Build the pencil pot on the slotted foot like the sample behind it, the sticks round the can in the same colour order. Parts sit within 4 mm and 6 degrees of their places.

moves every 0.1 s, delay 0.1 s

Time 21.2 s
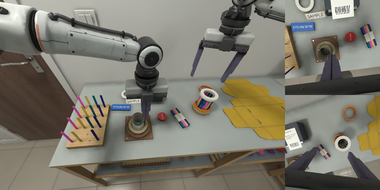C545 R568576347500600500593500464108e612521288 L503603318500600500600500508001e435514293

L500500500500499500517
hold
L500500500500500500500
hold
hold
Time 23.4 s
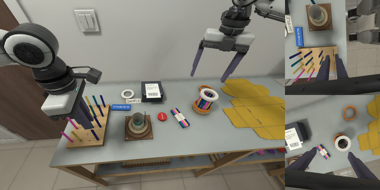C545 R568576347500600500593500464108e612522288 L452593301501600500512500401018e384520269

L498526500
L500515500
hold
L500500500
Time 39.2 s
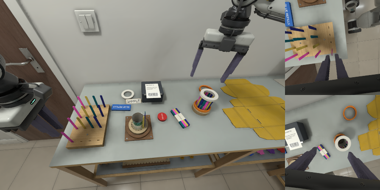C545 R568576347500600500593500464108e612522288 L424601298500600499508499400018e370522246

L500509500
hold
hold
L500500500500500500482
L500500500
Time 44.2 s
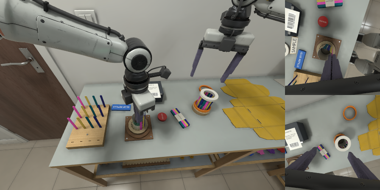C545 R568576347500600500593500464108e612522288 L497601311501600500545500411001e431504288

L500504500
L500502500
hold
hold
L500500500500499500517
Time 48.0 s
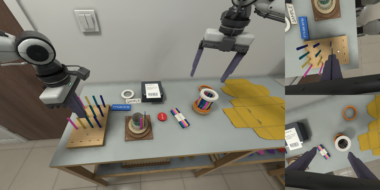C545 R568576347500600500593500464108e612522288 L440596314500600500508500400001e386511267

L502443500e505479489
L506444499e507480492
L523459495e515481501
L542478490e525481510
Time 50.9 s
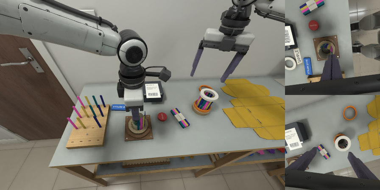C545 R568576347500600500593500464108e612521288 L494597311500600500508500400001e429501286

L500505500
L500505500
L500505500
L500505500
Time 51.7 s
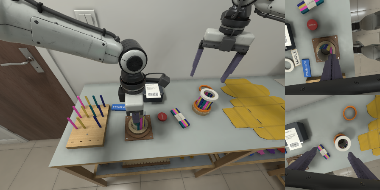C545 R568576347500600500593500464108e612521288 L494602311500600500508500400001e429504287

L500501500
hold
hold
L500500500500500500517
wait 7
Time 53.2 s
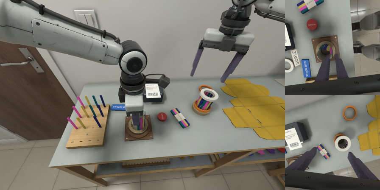C545 R568576347500600500593500464108e612521288 L494603311500600500508500400018e429504288

L489470501500500499500e486485488
L468474503e466489485
L449483505500500499500e452496481
L440493506500500499500e447502479
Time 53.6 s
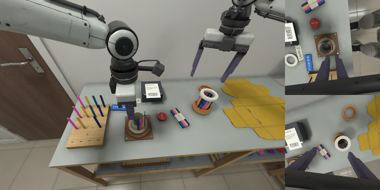C545 R568576347500600500593500464108e612522288 L487592312501600500508500400018e421499283

L437499506500500499500e448507477
L437501505e452509474
L444508504500500500500e461513477
L463521503e476515489
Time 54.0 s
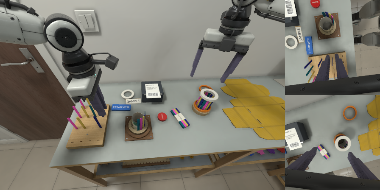C545 R568576347500600500593500464108e612522288 L459590314504600500508500400018e398502272

L481531502
L493530501e494518507
L498522501500500500500e495518507
L500511500
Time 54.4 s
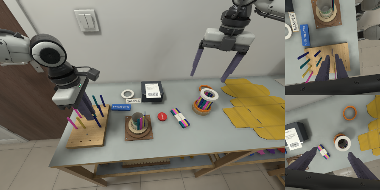C545 R568576347500600500593500464108e612521288 L448600315504600500508500400018e390509270

hold
hold
hold
L500500500500500500482
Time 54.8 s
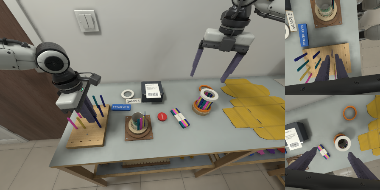C545 R568576347500600500593500464108e612522288 L448604315504600500508500400018e390512271

hold
hold
hold
hold
hold
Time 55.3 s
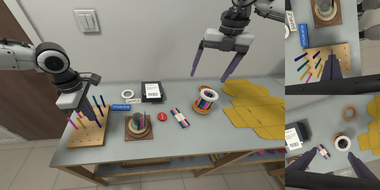C545 R568576347500600500593500464108e612522288 L448604315504600500508500400001e390512271

L500495500
L499482500
L499467500500501500500
L499454500500504500500
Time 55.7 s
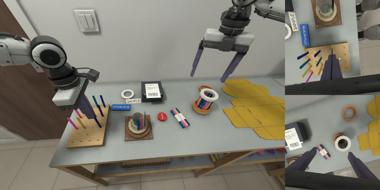C545 R568576347500600500593500464108e612522288 L448601315504600500508500400001e389511270

L500446500500507501500e503480489
L503443500500509501500e508478491
L512449497499510501500e512480496
L530466491499511501500e521482506
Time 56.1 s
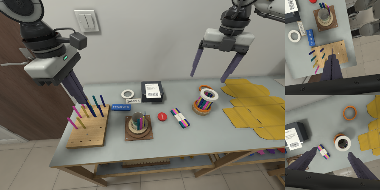C545 R568576347500600500593500464108e612521288 L449575315503600500496501400001e390503265

L546482487500511502500e529484514
L554493485500510501500e534486517
L556500485500510500500e537489518
L556503485500510500500e540492518
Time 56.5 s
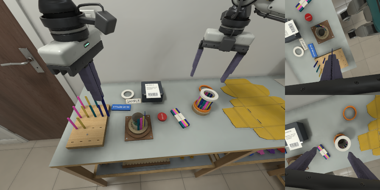C545 R568576347500600500593500464108e612522288 L470568309501600500480500402001e402495270

L549512490500509500500e538498518
L533532500500505500500e528508520
L518547509500502499500e517517520
L507549512e510520518
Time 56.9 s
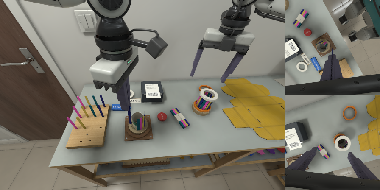C545 R568576347500600500593500464108e612522288 L488577307500600500470500405001e418495279

L503542511e507518515
L502531507
L501521503
L500509501
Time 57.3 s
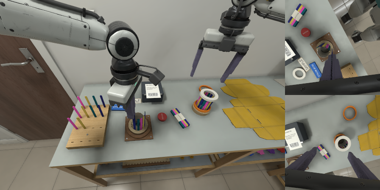C545 R568576347500600500593500464108e612522288 L490594311500600499469500405001e422503285

L499502500
hold
hold
L500500501
L500501503
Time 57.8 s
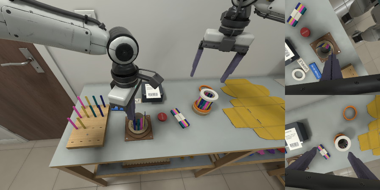C545 R568576347500600500593500464108e612522288 L490596311501600500469500405001e422504286

L501502505
L501503504
L502504501
L502504500
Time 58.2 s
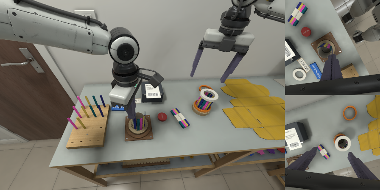C545 R568577347500600500593500464108e612522288 L490597312501600500469500405001e423505287

L501504500
L500505500
L500506500
L500505500
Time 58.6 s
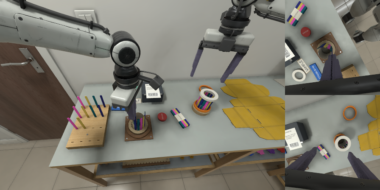C545 R568576347500600500593500464108e612522288 L490598312501600500469500405001e424506287

L500505500
L500505500
L500505500
L500505500
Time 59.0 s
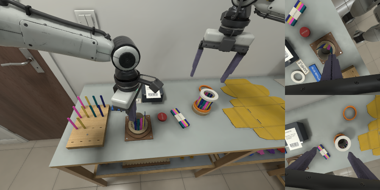C545 R568576347500600500593500464108e612522288 L490601312501600500469500405001e424507288

L500505500
L500504500
hold
hold
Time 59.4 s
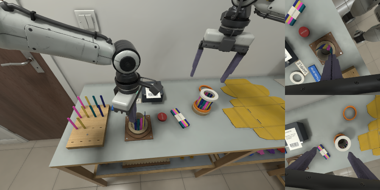C545 R568576347500600500593500464108e612522288 L490603312501600500469500405001e424508289

L500500500500500500517
hold
hold
hold
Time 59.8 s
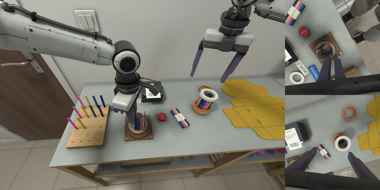C545 R568576347500600500593500464108e612522288 L490603312501600500469500405018e424508289

L500499500
L499487500500499500500e500491495
L497472500500498500500e496484490
L479470501500494500500e480486486
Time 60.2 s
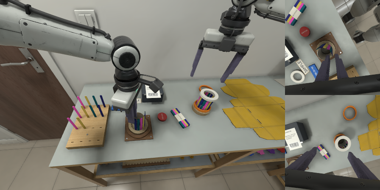C545 R568576347500600500593500464108e612522288 L490599312501600500470500404018e424506288

L457477501500490501500e463489481
L443488501500488500500e455494477
L439496501500489500500e452500474
L437499501500489501500e454505473
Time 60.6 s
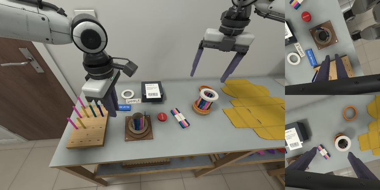C545 R568576347500600500593500464108e612522288 L470590313501600500485501401018e410501279

L436500502499489501500e458507471
L437501502499489501500e461510470
L438503502500490501500e463516471
L453514501500492501500e471523482
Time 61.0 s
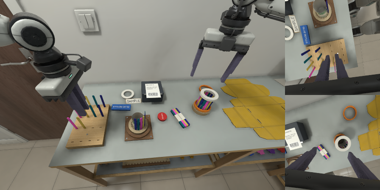C545 R568576347500600500593500464108e612522288 L442590314501600500502500400018e390504266

L473528500500495501500
L489532501
L497527501e496519506
L500516500e497515505
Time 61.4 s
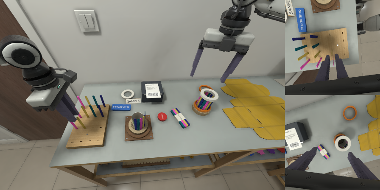C545 R568576347500600500593500464108e612522288 L432600314501600500508500400018e381514261

hold
hold
L500500500
L500500500500500500482
hold
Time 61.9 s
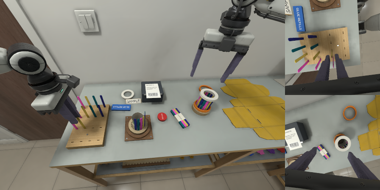C545 R568576347500600500593500464108e612522288 L431604314500600500508500400018e380518263

hold
hold
L500499500
L500487500
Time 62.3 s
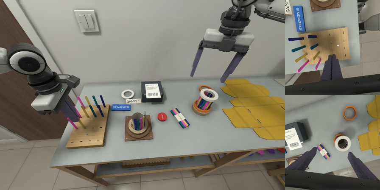C545 R568576347500600500593500464108e612522288 L431604314500600500508500400001e380518262

L500471500
L500455500500505500500
L500444500500512500500e503481491
L505440500499517500500e508478495
